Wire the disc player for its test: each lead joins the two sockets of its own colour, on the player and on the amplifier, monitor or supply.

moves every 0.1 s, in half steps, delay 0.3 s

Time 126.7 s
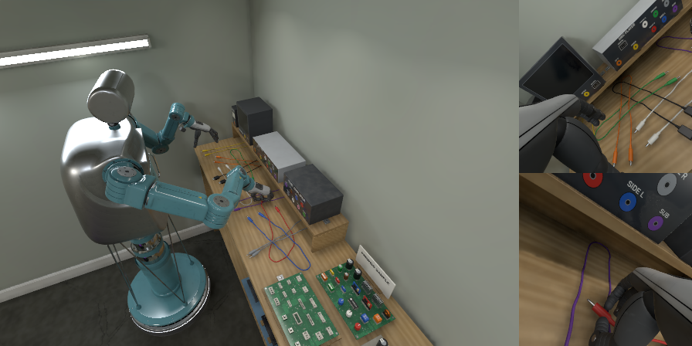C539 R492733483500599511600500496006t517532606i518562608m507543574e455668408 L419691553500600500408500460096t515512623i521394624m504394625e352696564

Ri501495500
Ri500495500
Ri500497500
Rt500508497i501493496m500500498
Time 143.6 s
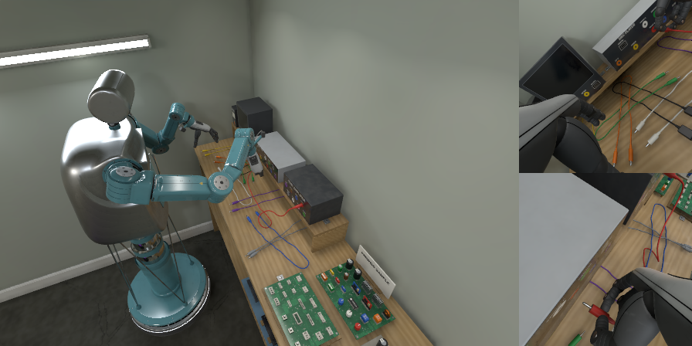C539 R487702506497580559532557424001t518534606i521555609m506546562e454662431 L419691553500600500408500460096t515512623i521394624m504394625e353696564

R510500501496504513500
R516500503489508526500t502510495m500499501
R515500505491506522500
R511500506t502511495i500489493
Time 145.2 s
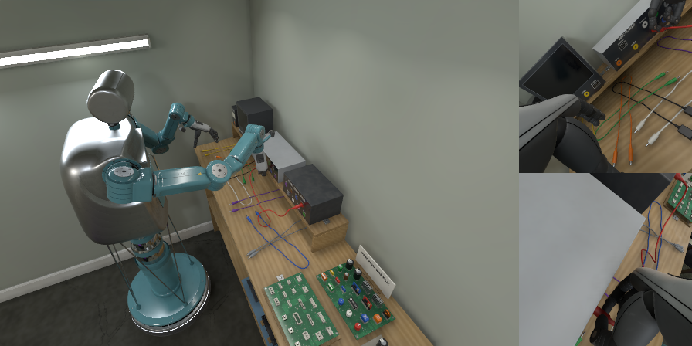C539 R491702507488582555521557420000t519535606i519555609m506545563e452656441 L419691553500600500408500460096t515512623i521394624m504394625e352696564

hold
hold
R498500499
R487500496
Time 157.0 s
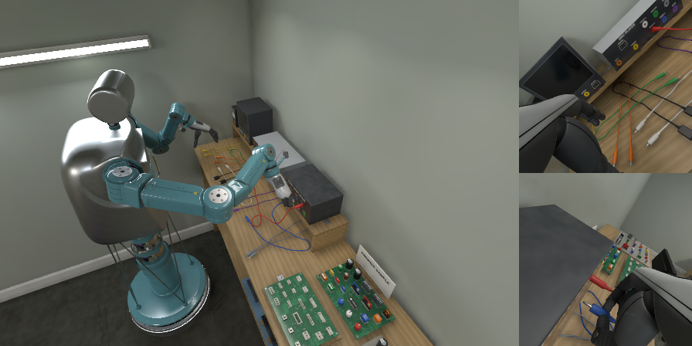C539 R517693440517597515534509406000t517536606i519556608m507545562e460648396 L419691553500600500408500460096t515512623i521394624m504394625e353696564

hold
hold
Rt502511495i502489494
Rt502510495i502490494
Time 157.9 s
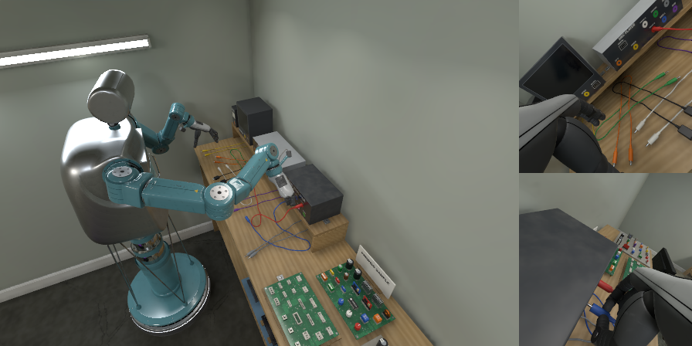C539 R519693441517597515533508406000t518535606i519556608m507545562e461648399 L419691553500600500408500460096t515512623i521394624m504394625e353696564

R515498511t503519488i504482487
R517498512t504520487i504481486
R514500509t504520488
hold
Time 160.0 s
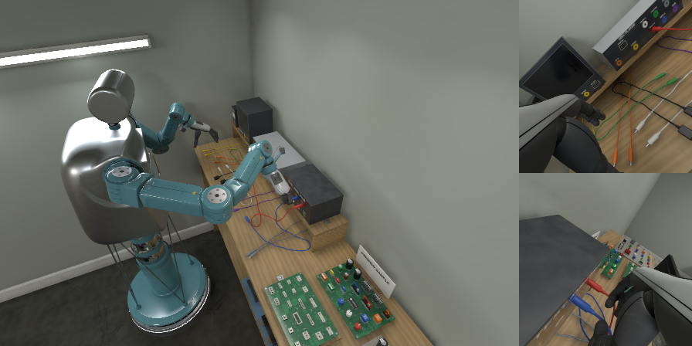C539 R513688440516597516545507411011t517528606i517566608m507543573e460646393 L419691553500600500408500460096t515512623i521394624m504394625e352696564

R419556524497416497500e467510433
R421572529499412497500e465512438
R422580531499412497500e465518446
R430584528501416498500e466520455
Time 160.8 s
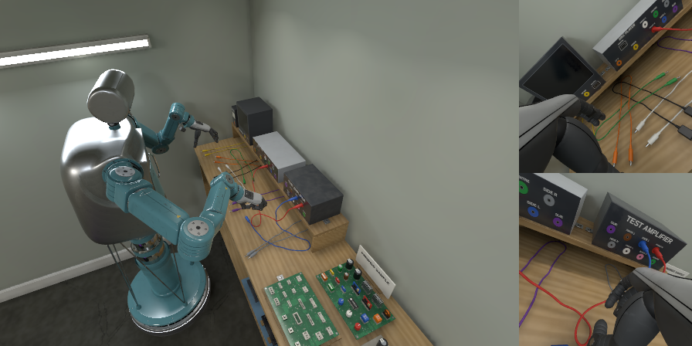C539 R481711448497598520600502504011t518528607i518566608m507543574e447651366 L419691553500600500408500460096t515512623i521394624m504394625e352696564

R478540495503468499500
R489522496501484498500
R496508499
hold
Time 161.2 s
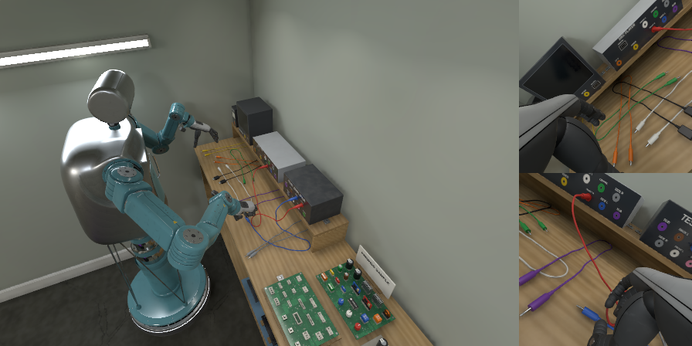C539 R473723449491598518590500544011t518528607i518566608m507543574e443654361 L419691553500600500408500460096t515512623i521394624m504394625e353696564

hold
R508514528499502502500
R513530551499504502500
R515536538
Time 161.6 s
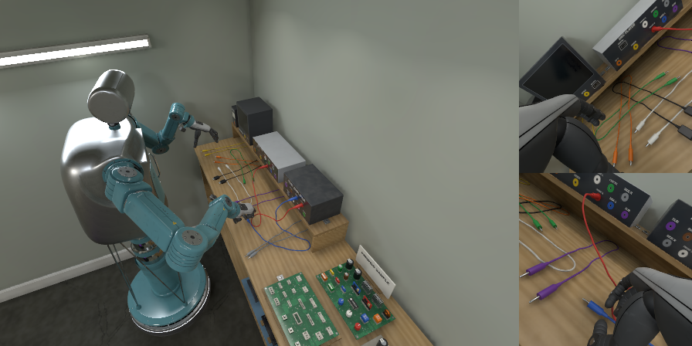C539 R472725449490598518588500548011t518528607i518566608m507543574e442654360 L419691553500600500408500460096t515512623i521394624m504394625e353696564

R512530508
R511522485
R511516478t500503500i500497500
R509508486t500505500i500495500
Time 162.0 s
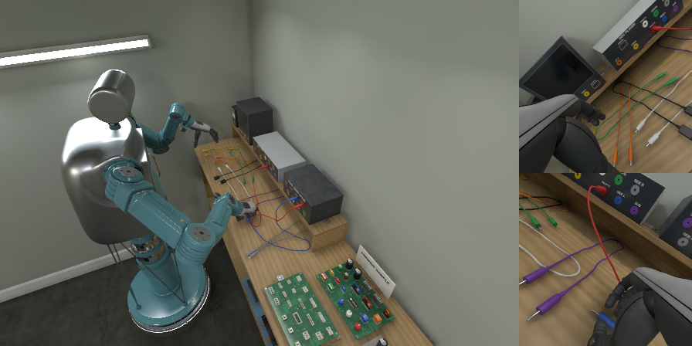C539 R474731456490598518588501547011t518528607i518566608m507543574e446659367 L420691554500600500408500460096t515512623i521394624m504394625e353696564

hold
Ri501495500
Ri501495500
hold
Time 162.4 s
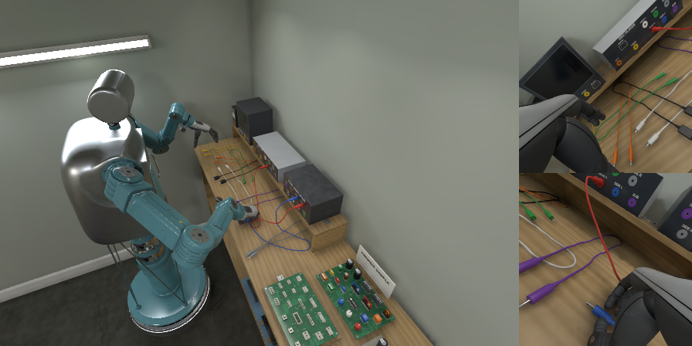C539 R476733453490598518588501547007t518531606i518563608m507543574e445659366 L419691553500600500408500460096t515512623i521394624m504394625e353696564

Rt499502500i500495500
Rt500501499i500497499
R501504498t501510495i502490494m500500497
Rt502518490i504483489
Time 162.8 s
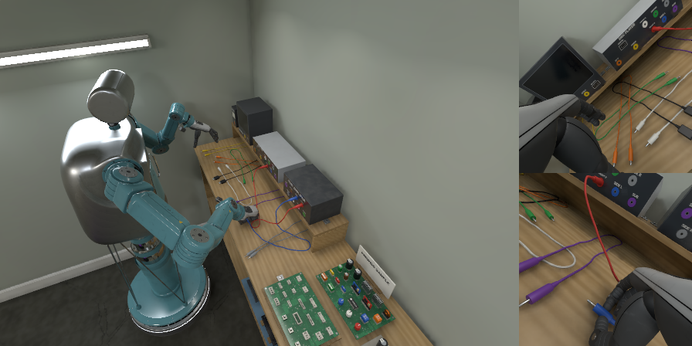C539 R476733453490598518588500547003t518533606i519558608m507543574e445659366 L419691553500600500408500460096t515512623i521394624m504394625e353696564

Rt502520489i504482488m500500497
Rm500500497
Rt502519489m500500497
Ri504482488m500500497
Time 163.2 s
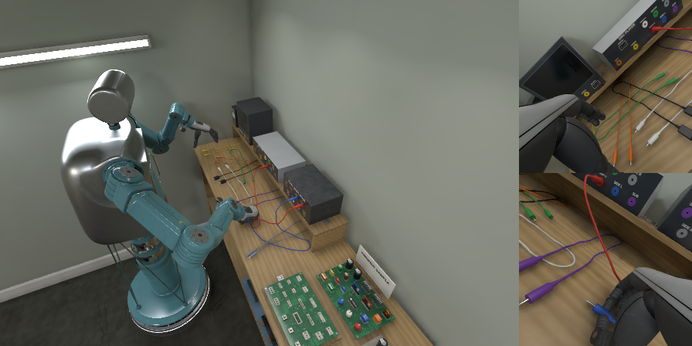C539 R476734453490598518588500547000t518535605i519555606m507543572e445659366 L419691553500600500408500460096t515512623i521394624m504394625e353696564

Rt502519489m500500497
hold
R500500500m500500497
R500488500
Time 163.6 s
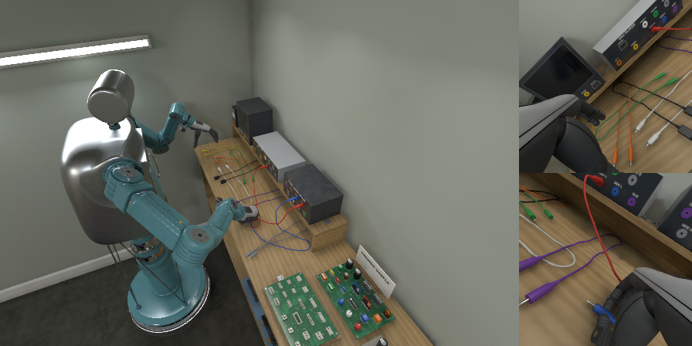C539 R476733452490598518588500547000t518536605i519555607m507544569e445659366 L419691553500600500408500460096t515512623i521394624m504394625e353696564

R502470501t502519489m500500497
R505446504500502500500t502516491i503484490m500500497e506470494
R508428509499508502500t502512494i503487493
R513408517498524506500t501509496i502490495m500501498
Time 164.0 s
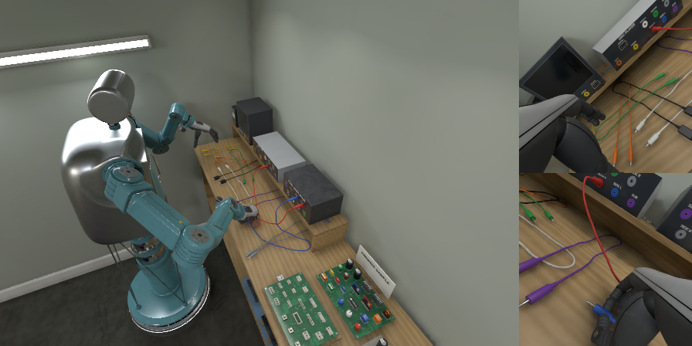C539 R476732452490598518589501547000t518536605i519556607m507544565e445659365 L419691553500600500408500460096t515512623i521394624m504394625e353696564

R515394524497540510500
R515388537496556513500t501510495i502489494m500501499
R515390549494566517500t502512493i501487492m500501500e553468583
R515402564498574520500t503514492i501486491e556466611
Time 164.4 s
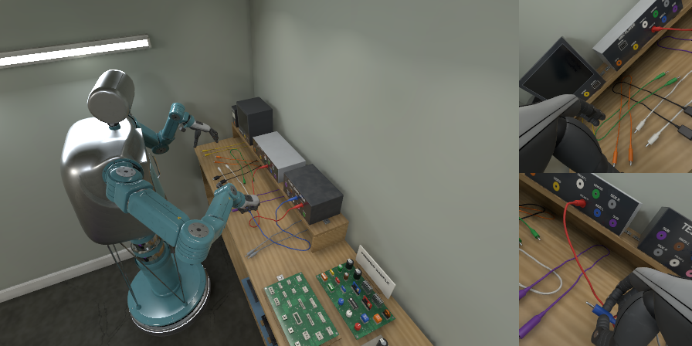C539 R478715455490598519593503536000t517536606i520556608m507544563e446653365 L419691553500600500408500460096t515512623i521394624m504394625e353696564

R512418573499578521500t503516490i502484489e549472626
R507444582504582520500t504518489i504482488e537484632
R504470583506582519500t504520488i505481486e522496631
R503500581509580518500e508510618
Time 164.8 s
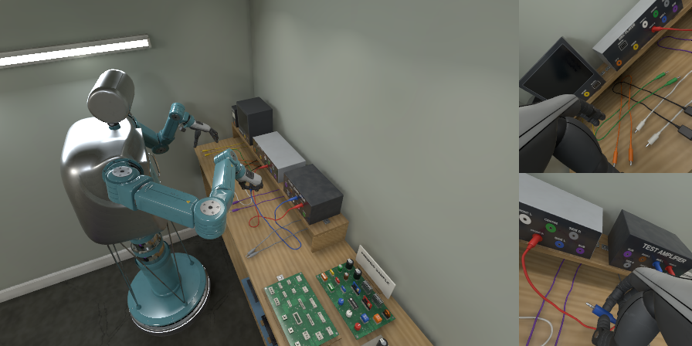C539 R481694466487596523598516488000t517536605i519556608m507545562e456647381 L419691553500600500408500460096t515512623i521394624m504394625e352695564

R502526572511578516500i504481487e496524602
R502544558515572513500e491530579
R505552544514564509500
R507552530511548506500
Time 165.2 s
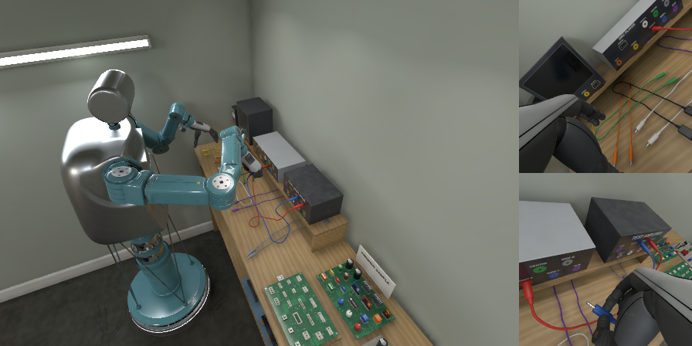C539 R482690483490593535572531438000t517536605i519555608m507545562e462646408 L419691553500600500408500460096t515512623i521394624m504394625e353696564

R512544521508534502500
R526526517506518500500t503518489i504482488
R536510518503506499500t503515492i503486491m500500499
R535500516t502510495i502489494
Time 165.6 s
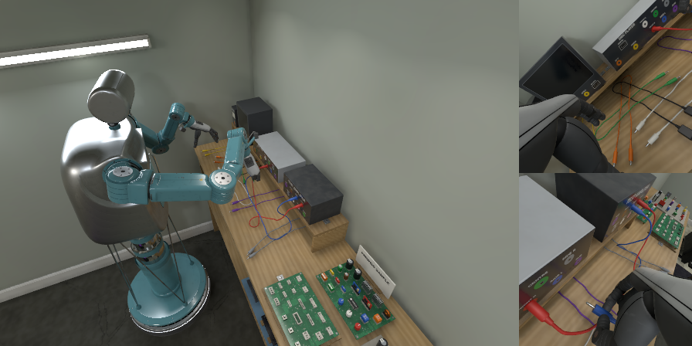C539 R484700492500589545540541418000t517536606i519555608m507545562e459652421 L419691553500600500408500460096t515512623i521394624m504394625e352696564

R524498510500500500500t502509496i502491495
R511498504
R504500501m500500501
hold
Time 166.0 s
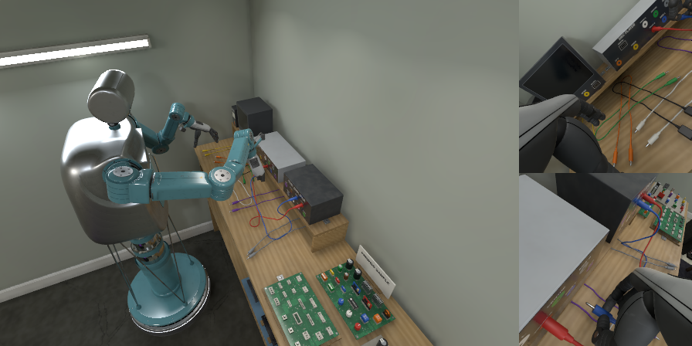C539 R490702495503589546535542416000t517536606i519555608m507545562e458653426 L419691553500600500408500460096t515512623i521394624m504394625e353696564

hold
hold
R513498504496506507500
R524498510493512515500
R523498512496510513500
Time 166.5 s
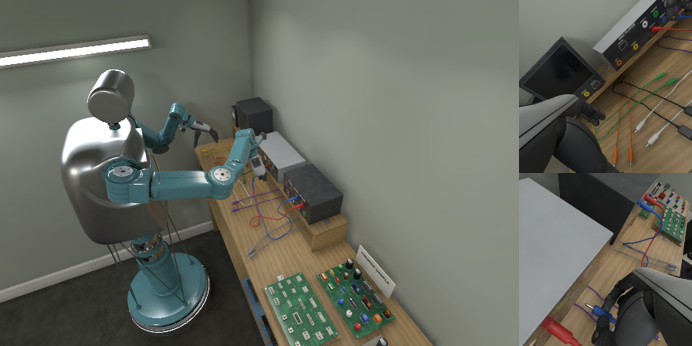C539 R491702496503589546535542417000t517535606i520555608m507545562e458653427 L419691553500600500408500460096t515512623i521394624m504394625e352696564

R516498507t503512494i502489493
R511498504500500500500
R511500504t502510495i502491494
hold
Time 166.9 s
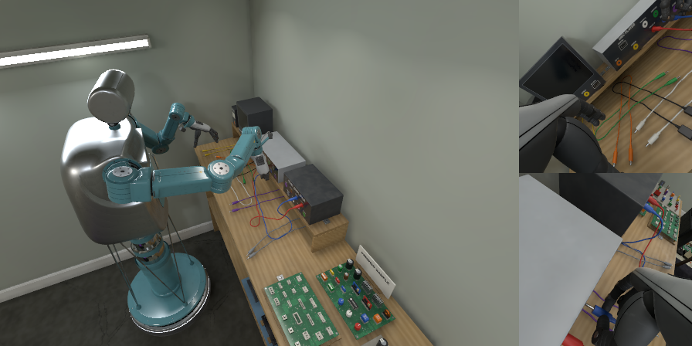C539 R495702497499590543527542413000t517535606i520555608m507545562e456651434 L419691554500600500408500460096t515512623i521394624m504394625e352696564

hold
Rt503512494i502488493
Rt503514493i503487492
Rt504516491i503485490
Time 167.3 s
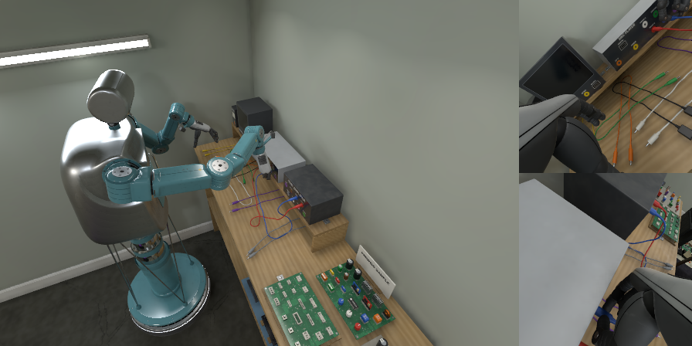C539 R497702498498590543527542413000t517535606i519556608m507545562e456650436 L419691553500600500408500460096t515512623i521394624m504394625e352696564

Rt504517490i502483488
R504500501t504519488i504481487
R506500502t505520487i505481486
R508500502
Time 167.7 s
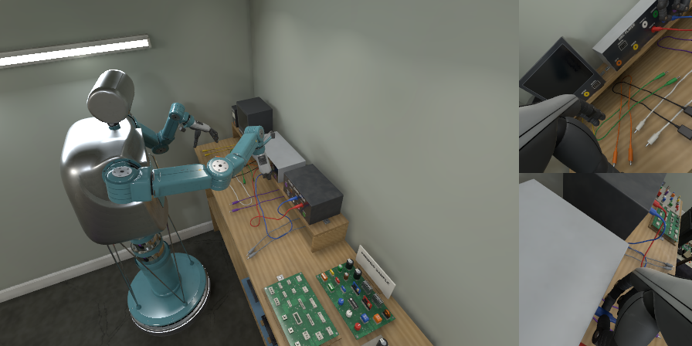C539 R497702498499590543527542413000t516536606i519556608m507545562e456650436 L419691553500600500408500460096t515512623i521394624m504394625e352696564

R510500503t505520488
hold
hold
hold
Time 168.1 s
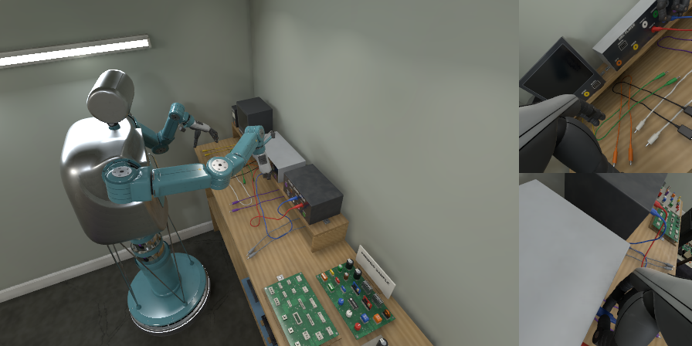C539 R497702498498590543527542413000t516536605i519556608m507545562e455650436 L419691553500600500408500460096t515512623i521394624m504394625e352696564

R508500501
R511500504
R515498505
R517498506
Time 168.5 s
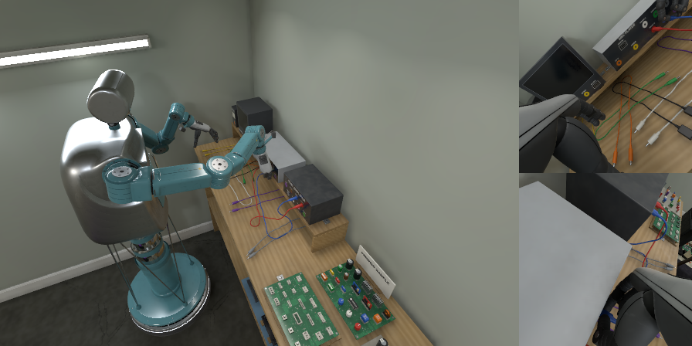C539 R498702498499590543527542413000t516536606i519556608m507545562e455649437 L419691553500600500408500460096t515512623i521394624m504394625e352696564

R519498506
R521498507
hold
R513500504
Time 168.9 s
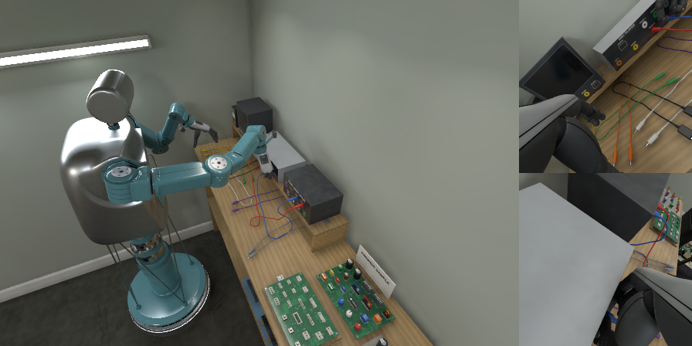C539 R498702498498590543527542413000t515537605i519556608m507545562e455649439 L419690553500600500408500460096t515512623i521394624m504394625e352696564

hold
hold
R506500502t504515492i503485490
R500500500500500500500t501505497i501494497
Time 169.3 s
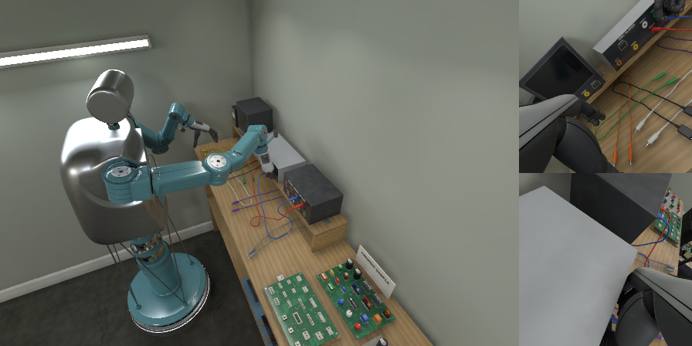C539 R500701499498590543527542413000t514537605i519556608m507545562e454648440 L419690553500600500408500460096t515512623i521394624m504394625e352696564

R497500501t500499500i500501500
Rt500499500
Rt500498500i500501500
R498498499t500497500i500501500
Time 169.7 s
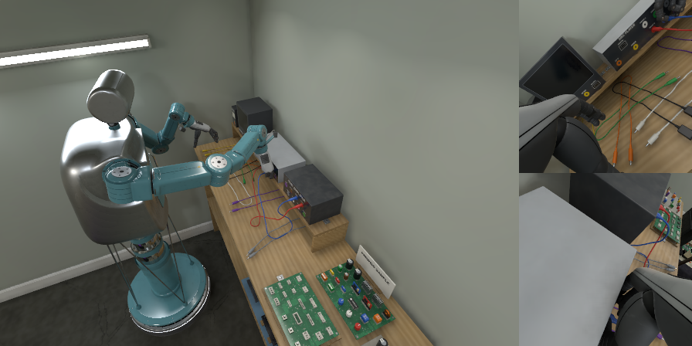C539 R500701499499590543527542413000t514536605i519556608m507545562e454649439 L419691553500600500408500460096t515512623i521394624m504394625e353696564

R496490494t500494500i499506499m500499502
R493484489t502493501i499509499m500499505
R492484487t503496501m500499506
R490490486i500503500m500500506
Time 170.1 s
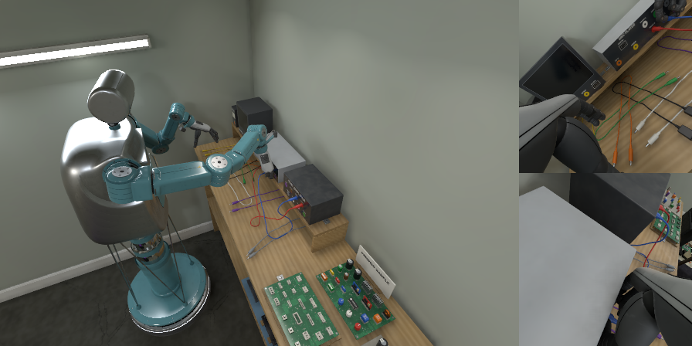C539 R499701499499590543527542413004t514533605i518559609m507545562e455649439 L419691553500600500408500460096t515512623i521394624m504394625e352696564

R488492486498494499500m500500506
R485492480498486499500t501500500i500499500m500500505
R483492474496472499500i500499500m500499504e515496454
R483492467496460499500
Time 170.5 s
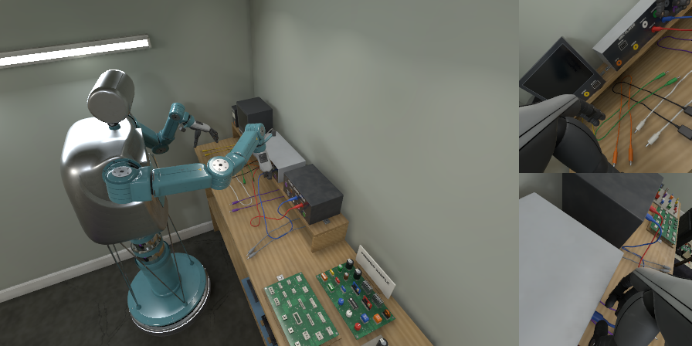C539 R497698496499590543528542413012t517528606i517567608m507544569e456649435 L419691553500600500408500460096t515512623i521394624m504394625e352696564

R486494460495450496500
R488498452495442496500
R490500442496436494500
R492500434496432494500
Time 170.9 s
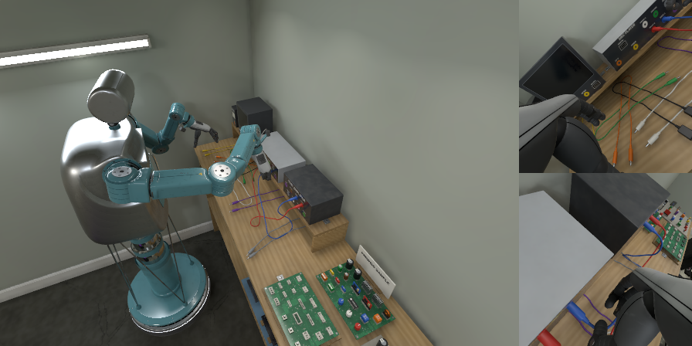C539 R494696490491591540547539421011t517528606i518566608m507543574e459648426 L419691553500600500408500460096t515512623i521394624m504394625e352696564

R493504426496426492500e501492395
R494508420497422491500
R497512413499418491500
R496516408501416492500
